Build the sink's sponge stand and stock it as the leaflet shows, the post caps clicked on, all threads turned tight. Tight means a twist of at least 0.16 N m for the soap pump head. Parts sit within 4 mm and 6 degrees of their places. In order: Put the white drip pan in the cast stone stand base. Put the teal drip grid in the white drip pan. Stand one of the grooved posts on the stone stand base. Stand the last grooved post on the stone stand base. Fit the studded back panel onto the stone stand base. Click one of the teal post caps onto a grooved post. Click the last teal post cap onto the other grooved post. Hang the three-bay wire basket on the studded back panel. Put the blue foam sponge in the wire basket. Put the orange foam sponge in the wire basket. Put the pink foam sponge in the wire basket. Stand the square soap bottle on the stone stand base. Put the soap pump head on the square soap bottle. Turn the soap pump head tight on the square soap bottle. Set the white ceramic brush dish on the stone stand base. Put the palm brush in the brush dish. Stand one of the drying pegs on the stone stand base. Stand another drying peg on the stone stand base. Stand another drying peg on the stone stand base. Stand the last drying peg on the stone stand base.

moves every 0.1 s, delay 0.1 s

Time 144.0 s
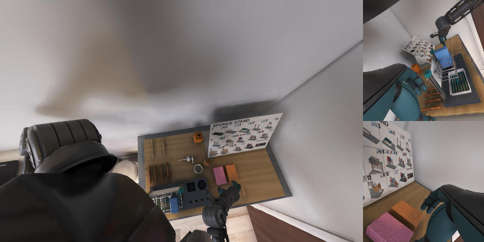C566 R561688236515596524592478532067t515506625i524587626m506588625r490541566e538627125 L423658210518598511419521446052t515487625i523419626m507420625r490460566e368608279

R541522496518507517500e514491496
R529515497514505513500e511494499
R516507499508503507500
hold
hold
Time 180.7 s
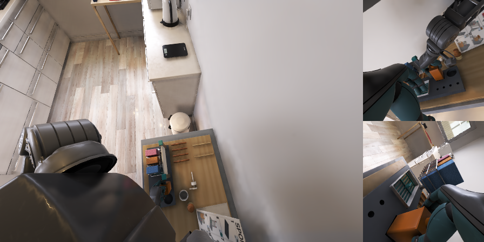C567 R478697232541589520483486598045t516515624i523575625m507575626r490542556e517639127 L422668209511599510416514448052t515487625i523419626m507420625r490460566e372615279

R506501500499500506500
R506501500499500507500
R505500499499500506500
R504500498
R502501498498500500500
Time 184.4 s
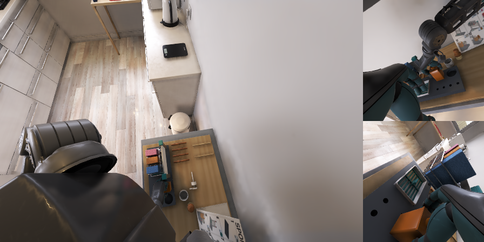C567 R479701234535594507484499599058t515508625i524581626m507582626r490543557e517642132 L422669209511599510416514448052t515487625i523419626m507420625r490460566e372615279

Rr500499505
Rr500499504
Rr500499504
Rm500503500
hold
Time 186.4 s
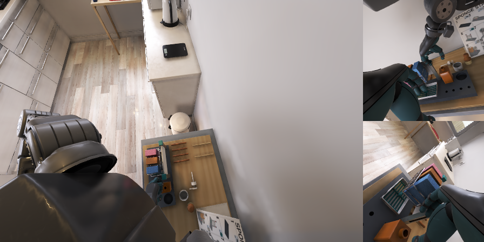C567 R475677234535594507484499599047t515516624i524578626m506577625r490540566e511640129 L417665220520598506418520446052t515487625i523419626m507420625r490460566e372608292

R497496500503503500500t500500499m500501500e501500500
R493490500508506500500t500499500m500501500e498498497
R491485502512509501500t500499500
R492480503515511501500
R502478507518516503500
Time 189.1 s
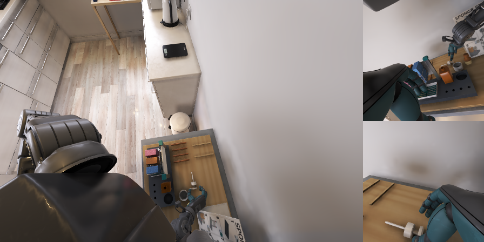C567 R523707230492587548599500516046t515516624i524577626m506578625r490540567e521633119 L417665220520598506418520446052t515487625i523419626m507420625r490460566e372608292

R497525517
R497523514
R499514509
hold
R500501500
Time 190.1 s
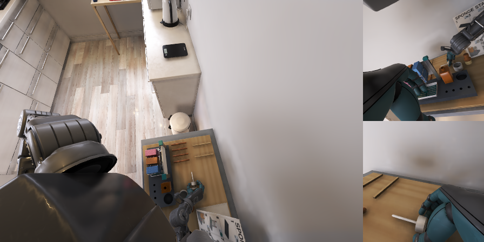C567 R522718237494587549599498516037t515520624i524573626m506573625r490540567e518640128 L417665220520598506418520446052t515487625i523419626m507420625r490460566e372608292

Rt500504500i500494500m500495500
Rt500504500i500494500m500495500
Rt500504500i500494500m500495500
Rt500502500i500498500m500499500
Rt501512497i499495498m500496498r500500498
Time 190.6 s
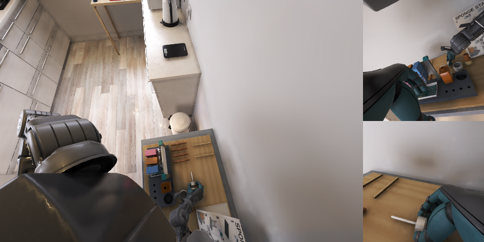C567 R522718237494587549599498516027t515524625i524565626m506566626r490540567e518640128 L417665220520598506418520446052t515487625i523419626m507420625r490460566e372608292

Rt502521494i498491497m500492496r500500497
Rt502525492i498488496m499489495r500500497
Rr500500497
Ri498486496m499489496r500500497
Rr500500497
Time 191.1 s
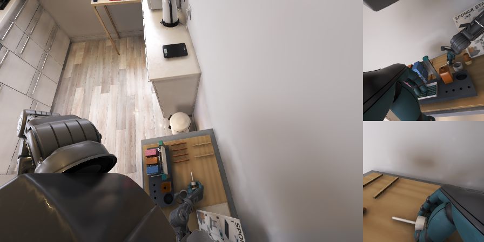C567 R522718237493587549599498516024t515526624i524565626m506565625r490540563e518640128 L417665220520598506418520446052t515487625i523419626m507420625r490460566e372608292

Rm500489496r500500497
hold
Rr500501497
R500498500500500499500
R499486500500499499500
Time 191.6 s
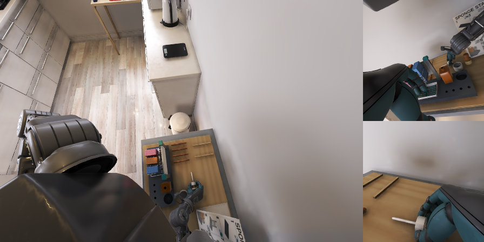C567 R522718237494587549599498516024t515526624i523565626m506565625r490541558e518640128 L417665220520598506418520446052t515487625i523419626m507420625r490460566e372608292

R497472500499498498500r500501499
R489462498493494491500
R478458498487489483500e492498497
R471461497483485478500r500501499
R471466497482484477500
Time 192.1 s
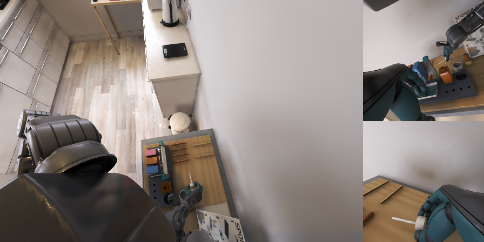C567 R518703236501592540596487526024t515526624i523565626m506565625r490542556e516638125 L417665220520598506418520446052t515487625i523419626m507420625r490460566e372608293

R469469496481484477500
R468470496481483477500
R468471495481483478500
R469471494480483478500
R469472493480483479500
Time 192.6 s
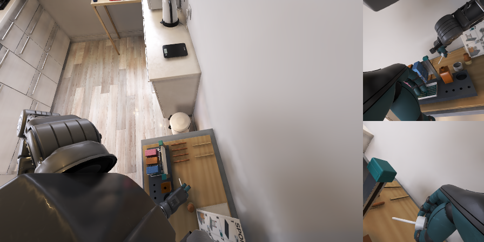C567 R503686232533593513572466560024t515526624i523565626m506565625r490543556e507638127 L417665220520598506418520446052t515487625i523419626m507420625r490460566e372608292

R468472493480482479500
R468474493481481480500
R468477494481480480500
R469482497481479482500e489498503
R470487500481478483500e491499504
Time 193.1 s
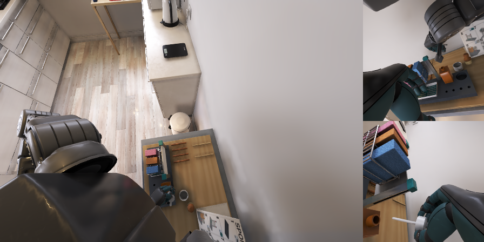C567 R487672228565576500534472590024t515526624i523565626m506565625r490543556e497637129 L417665220520598506418520446052t515487625i523419626m507420625r490460566e372608292

R475496505482479485500
R481504508484480487500
R489514508490486491500
R496520506495493496500
R499516504498497499500
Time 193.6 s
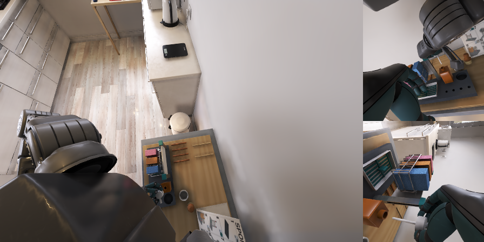C567 R476669230581558505497495600024t515526624i523565626m506565625r490543556e494637131 L417665220520598506418520446052t515487625i523419626m507420625r490460566e372608292

R500507501
hold
hold
hold
hold
R501501501501501501500
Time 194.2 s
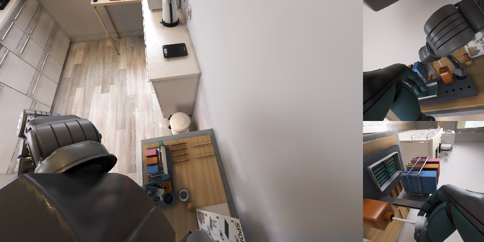C567 R476674232582557507493497600024t515526624i523565626m506565625r490543556e495638132 L417665220520598506418520446052t515487625i523419626m507420625r490460566e372608292

R503503502501501502500
R504503503
R504503502
R504503502
R505503503
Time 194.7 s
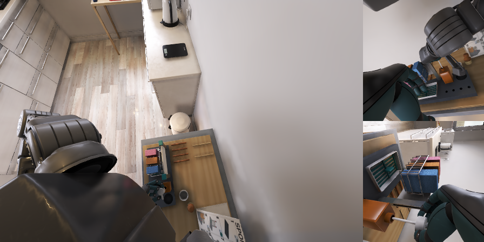C567 R477676232581558507494496600024t515526624i523565626m506565625r490543556e495638133 L417665220520598506418520446052t515487625i523419626m507420625r490460566e372608292

R505503503
R504503503
R503503502
R501504501
R499505500t501524492
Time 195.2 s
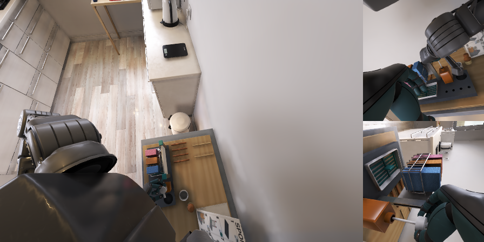C567 R479677234581558507494496600024t515526624i523565626m506565625r490543556e496639133 L417665220520598506418520446052t515487625i523419626m507420625r490460566e372608292

R499506499501500499500
R499506499501500498500
R499506499501500498500
R499506500501500498500
R499506499502500498500
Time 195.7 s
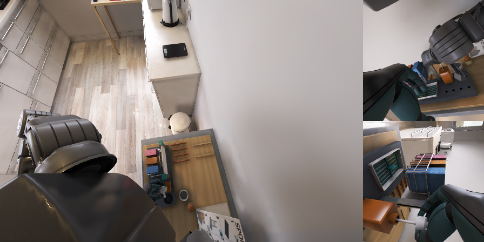C567 R479680234582556508494495600024t514526624i523565626m506565625r490543556e497640134 L417665220520598506418520446052t515487625i523419626m507420625r490460566e372608292

R499506499502500498500
R499506499501500498500
R499506500501500498500
R498506500501500498500
R498506500501500498500
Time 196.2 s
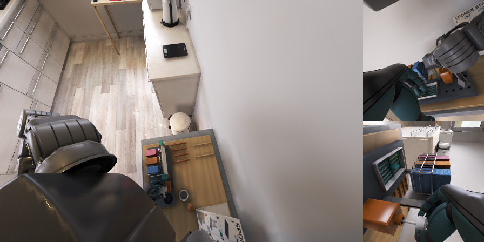C567 R479683233584553509494493600024t514526624i523565626m506565625r490543556e497640136 L417665220520598506418520446052t515487625i523419626m507420625r490460566e372608292

R499506499501500498500
R499506499502500498500
R499506499502500498500
R499506500501500498500
R499506500501500498500
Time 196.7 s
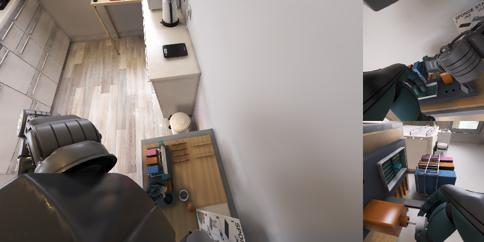C567 R478687233586549511493490599024t514526624i523565626m506565625r490543556e497641137 L417665220520598506418520446052t515487625i523419626m507420625r490460566e372608292

R499506499501500498500
R499506499501500498500t503523492m500490496
R499506499501500498500
R499506500501500498500
hold
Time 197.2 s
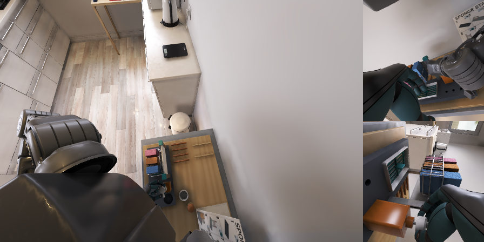C567 R478690233588546512493488599024t514526624i523565626m506565625r490543556e497642139 L417665220520598506418520446052t515487625i523419626m507420625r490460566e372608292

hold
hold
R500501499
R499503499501499500500
R499505498
R500504499501499500500
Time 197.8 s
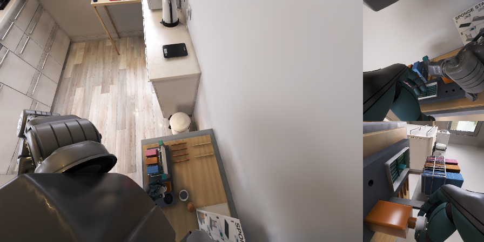C567 R477691233588545513492487599024t514526624i523565626m506565625r490543556e497642140 L417665220520598506418520446052t515487625i523419626m507420625r490460566e372608292

R502502501
R503500502t504523493i498486495
R504500503
R503500502499500503500
R503500501496500507500
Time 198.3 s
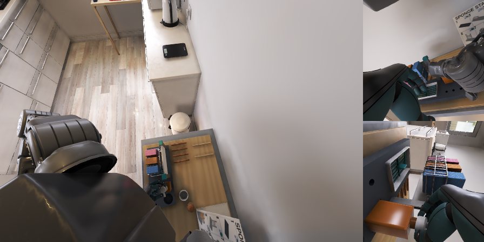C567 R478692233588545513492487599024t515526624i523565625m506565625r490543556e498643140 L417665220520598506418520446052t515487625i523419626m507420625r490460566e372608292

R502499501494500509500
R501499501493500510500
R500500500495500507500
R499501499
R499502499500500501500
